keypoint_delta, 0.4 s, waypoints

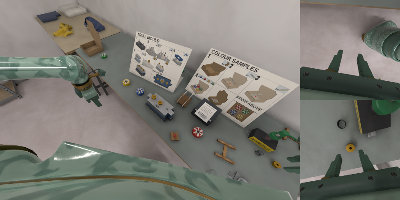R 618 541 22, -1 100 -1, 74 1 67, 45. L -267 443 292, 0 100 0, 56 0 -83, 39. Base. Camera 613, 0 83 56, 100 0 0

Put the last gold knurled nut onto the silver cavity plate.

R501555502501500500501499500 L500500500 B500500500
